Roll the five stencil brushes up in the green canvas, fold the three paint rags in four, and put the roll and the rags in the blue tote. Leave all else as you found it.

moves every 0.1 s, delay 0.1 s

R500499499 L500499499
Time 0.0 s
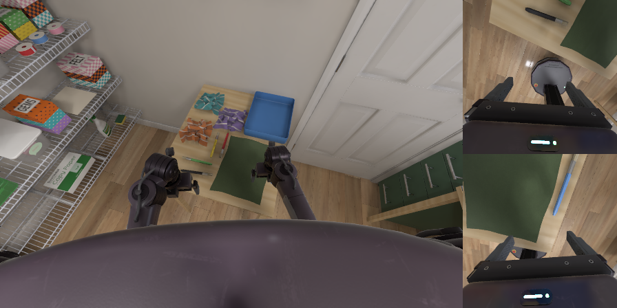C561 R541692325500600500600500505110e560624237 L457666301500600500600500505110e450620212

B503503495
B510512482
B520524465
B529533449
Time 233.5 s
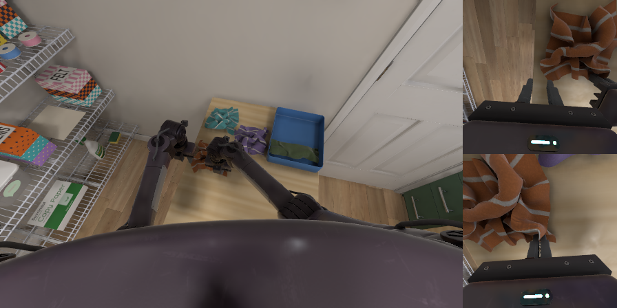C561 R490698335499600500597501477002e546616269 L453683343500600500597500477028e447621253

R502502498500500499500
hold
hold
hold
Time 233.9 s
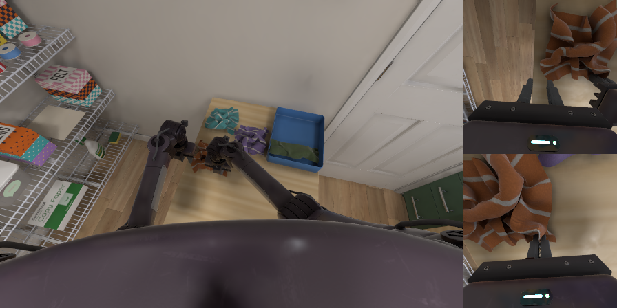C561 R490698335500600500597500477002e546616270 L453683343500600500597500477028e447621253

R502501498
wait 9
R502499498500500500528
R502496498
R502494499
R501492499
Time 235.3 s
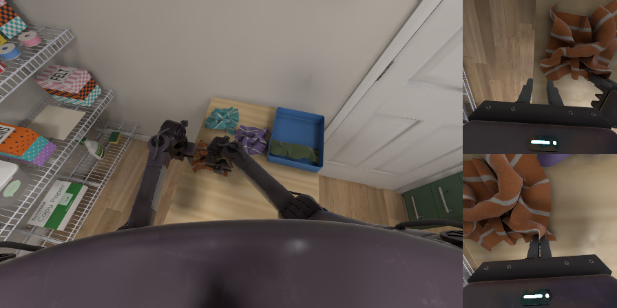C561 R491696335500600500597500477003e546617269 L453683343500600500597500477028e447621253

R502493498500500501500
R504494497500500503500
R506495497501500503500
R506497498501500503500
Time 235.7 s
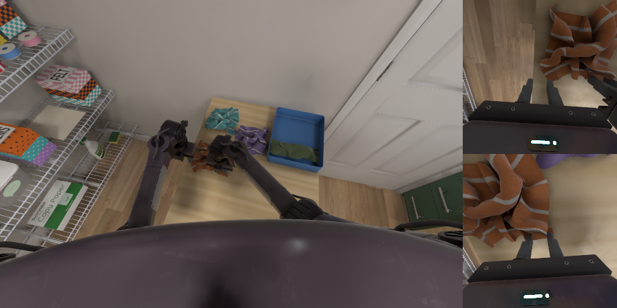C561 R492694334497600501597503477030e548618266 L453683343500600500597500477028e447621253

hold
R501499499
hold
hold
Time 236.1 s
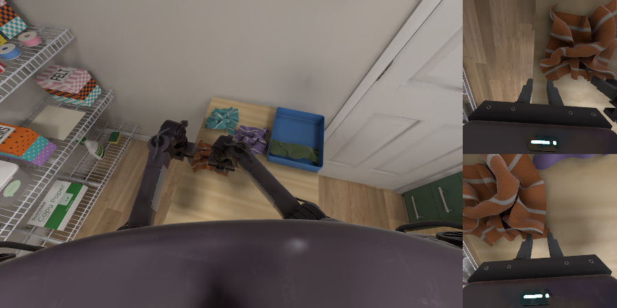C561 R493694334495600501597505477030e549619265 L453683343500600500597500477028e447621253

R500500499
R500502499
R501504499
R501506498
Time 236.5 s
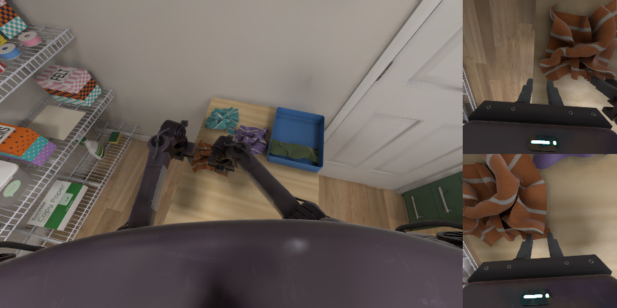C561 R492695334495600501597505477030e548618265 L453683343500600500597500477028e447621253

R501506498
R500506498
R500504499
R500503499
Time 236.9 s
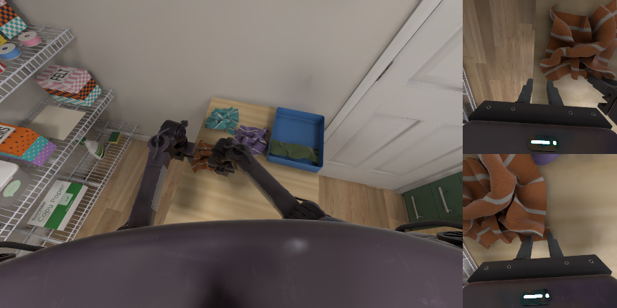C561 R493698334495600501597505477030e549618266 L453683343500600500597500477028e447621253

hold
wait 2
R501501499500500501497
hold
hold
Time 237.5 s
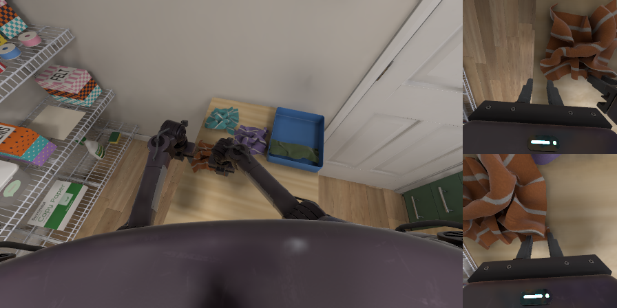C561 R492698334495600501597505477027e548618266 L453683343500600500597500477028e447621254

hold
R500501499500500500497
hold
R501501498501500500497
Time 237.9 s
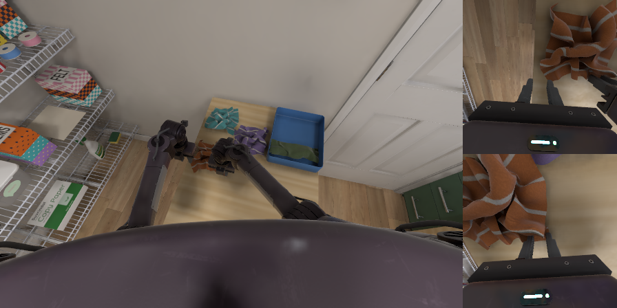C561 R492698334495600501597505477022e548618266 L453683343500600500597500477028e447621254

hold
R501501498500500500497
hold
R501501499500500500497
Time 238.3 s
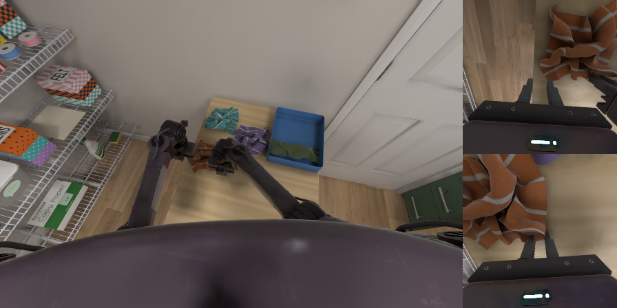C561 R492698334495600502597505477019e549618266 L453683343500600500597500477028e447621253

hold
R501501499500500500497
hold
R501501498500500500497
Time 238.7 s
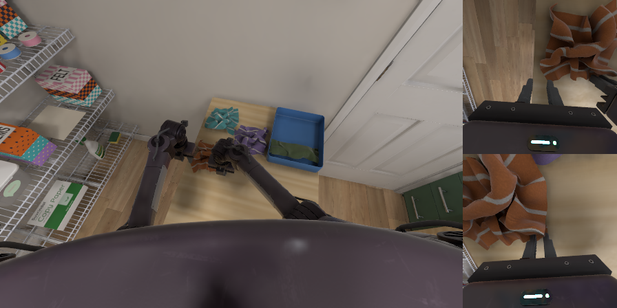C561 R492698334495600502597505477014e549618266 L453683343500600500597500477028e447621254

hold
R501501498500500500497
hold
R502501499499500500497
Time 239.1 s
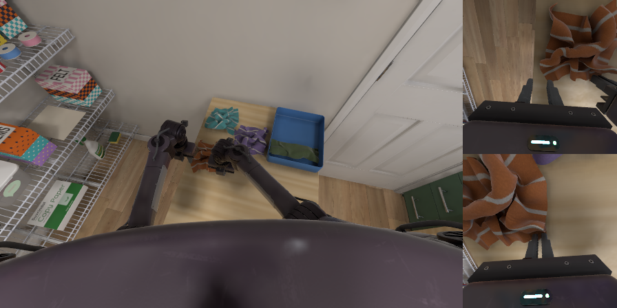C561 R492698334495600502597505478007e549618266 L453683343500600500597500477028e447621253

hold
hold
R501501498
hold
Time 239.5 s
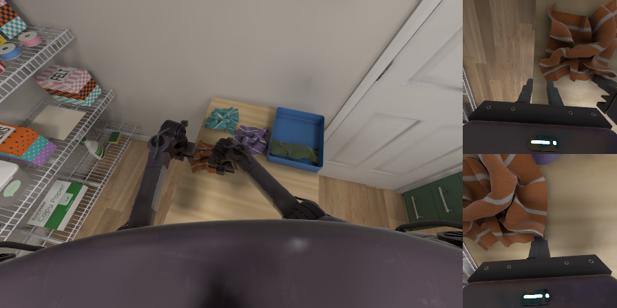C561 R492698334495600501597505478000e548618266 L453683343500600500597500477028e447621253

hold
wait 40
R502499498
R502497498500500499500
R502493498500500498500
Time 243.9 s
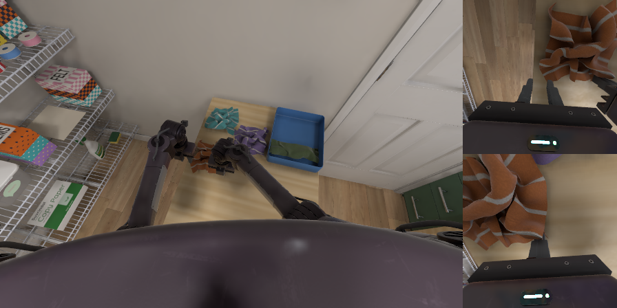C561 R493698334495600501597505477000e549618265 L453683343500600500597500477028e447621253

R502490498500500498500
R502490498499500498500
R502490498499500498500
R501492498500500498500
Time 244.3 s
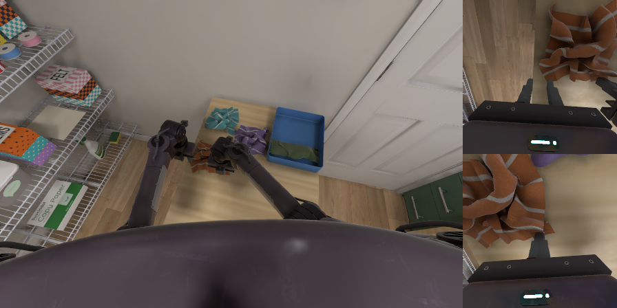C561 R493694333498600500597502477000e548618265 L453683343500600500597500477028e447621253

R501495498
R501497499
hold
hold
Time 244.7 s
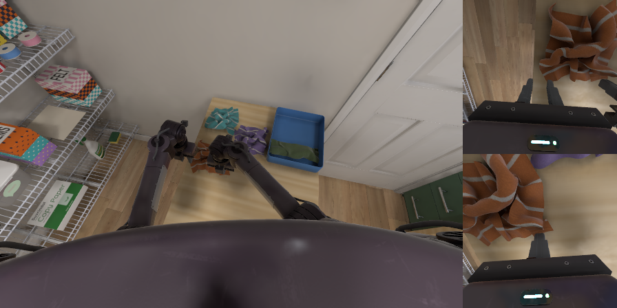C561 R493692333500600500597500477000e548619265 L453683343500600500597500477028e447621253

hold
R501499499500499500540 L500500499500501500519
R501498499500497500540 L500500499500502500500
R502497499500494500540 L501499499500503500500
R503496499500492500540 L501499499500504500500
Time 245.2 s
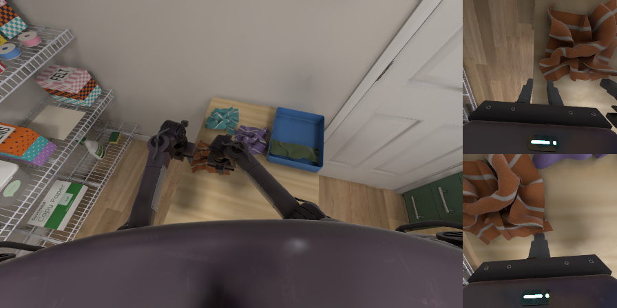C561 R494691333500600500599500484018e549619265 L453683343500600500596500474047e447621253

R503495499500489500538 L501499499500506500500
R502494500500487500500 L500499499500508500500
R502494500500485500500 L500499499500508500500
R503494499500484500500 L500499499500509500500
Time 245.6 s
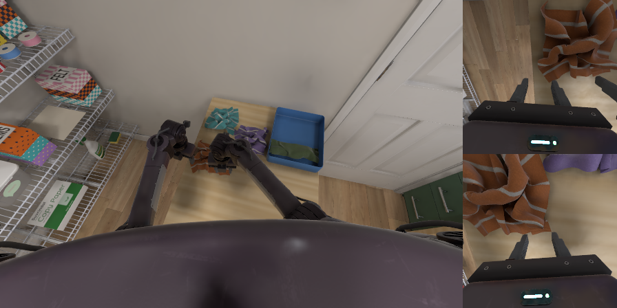C561 R494689333500600500600500505048e549618265 L453683343500600500593500463047e447621254

R503494500500484500500 L501499499500510500500
R503494500500483500500 L501499499500510500500
R503494500500482500500 L501499499501509500500
R503495500500482500500 L500499499501509500500
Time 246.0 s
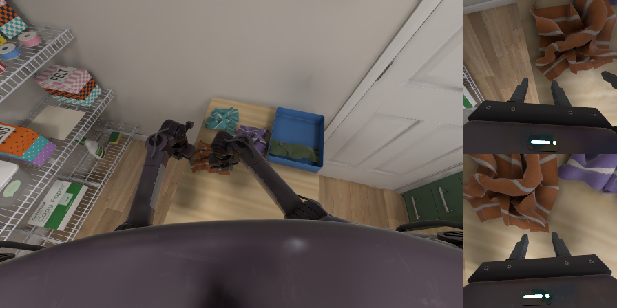C561 R495687334500600500595500531048e550618266 L453683343500600500586500449047e446621254

R503496500500483500500 L500500499500510500500
R502497500500484500500 L501500499500509500500
R501498500500484500500 L501499499500508500500
R501498500500485500500e501495511 L501499499500508500500
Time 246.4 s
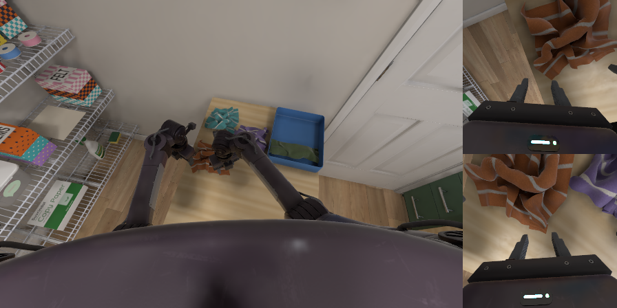C561 R496686334500600500586500551048e550617268 L453684343500600500579500439047e446621254

R501499500500485500500 L501499499500508500500
R502500500500484500500 L501500499500508500500
R501500501500483500500 L502500499500508500500
R501499501500483500500 L502500499500509500500
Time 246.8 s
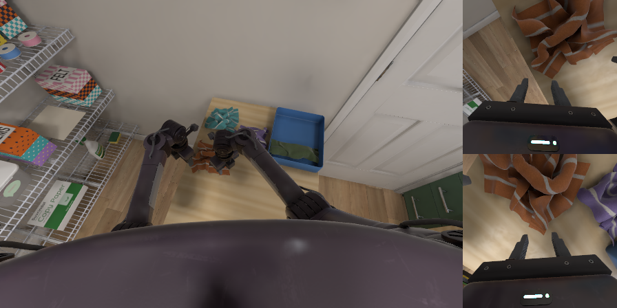C561 R496686335500600500568500573048e551616272 L454684343500600500570500429047e445621255

R501499501500483500500 L503501499500509500500
R500500501500482500500 L503501498500509500500
R501500500500481500500 L503501498500509500500
R501500501500481500500 L503501498500509500500
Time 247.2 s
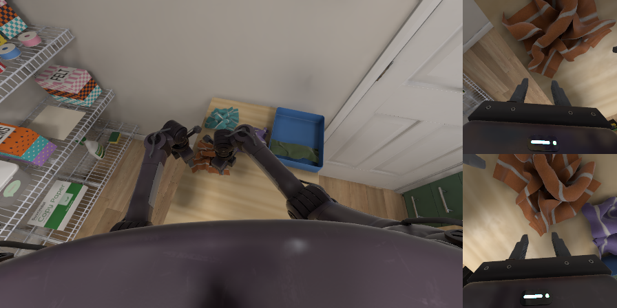C561 R496686335500600500549500587048e552614276 L455685343500600500561500420047e445620256

R501500501500482500500 L504502498500509500500
R501499502500483500500 L504502498500509500500
R501500500500483500500 L503501499500508500500
R501500501500483500500 L503501499501508500500
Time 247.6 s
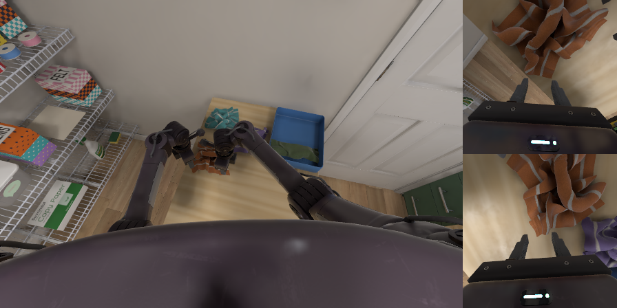C561 R496687336500600500523500597048e553612279 L456686342500600500549500413047e444620257

R501500501500484500500 L504501498501508500500
R501500501500486500500 L504501498500507500500
R501500500500488500500 L503501499500506500500
R501499500500489500500 L503501499500505500500
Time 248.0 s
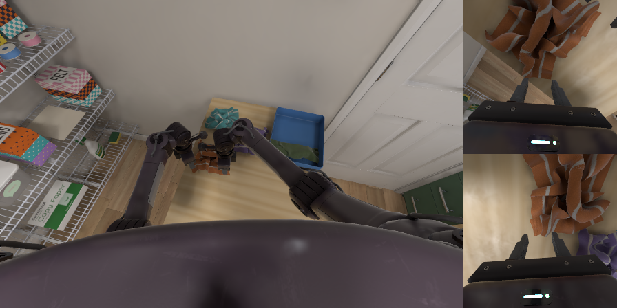C561 R497687337500600500501500600048e553610283 L457687342500600500540500408047e443620257

R501499500500490500500 L502501499500504500500
R501500500500492500500 L502500499500504500500
R501500500500495500500
R500499499500497501500 L501500498500501500500
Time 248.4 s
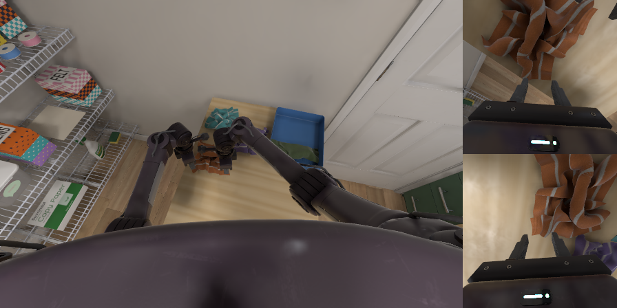C561 R497687337500600500489500599048e553609284 L458687342500600500535500406047e443620257

L501500498
hold
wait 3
R500499497501501500496
R500499495502501499500 L501501499
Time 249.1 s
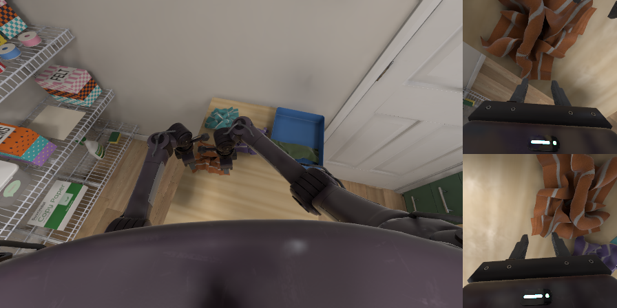C561 R496687337500600500488500599048e554609284 L458687342500600500534500406047e443620257

R501500493504502499500 L501503498
R500501491505502499496 L501504498
R500502490505502499500 L501506498
R500503492505503499496 L501507499
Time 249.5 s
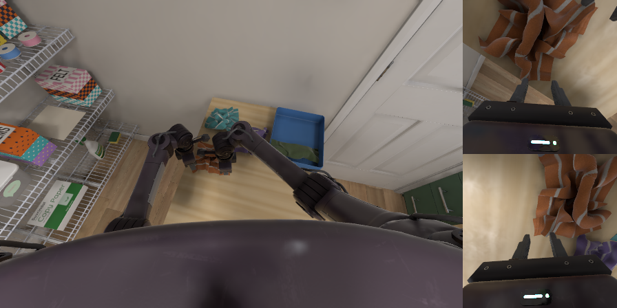C561 R496688334501600507491493599040e557612280 L458690342500600500534500406047e442620258

R501507495506503499500 L501508499
R502510497506503499496 L502510499
R502513498505503499500 L502510499
R502514498504502500496 L501510498
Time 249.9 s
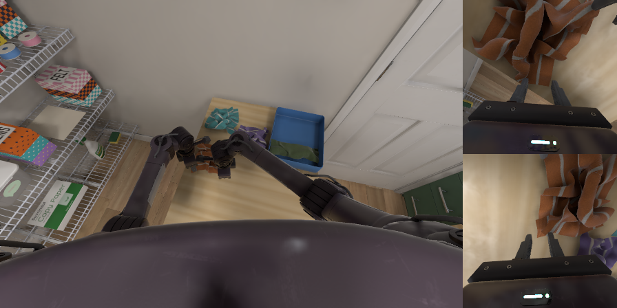C561 R497691333503599514495486599033e561613279 L459694342500600500534500406047e441619259

R501512500 L500508499
R501509501501500500496 L500506499
R501506502 L500504499
R502505503500500500496 L501504499
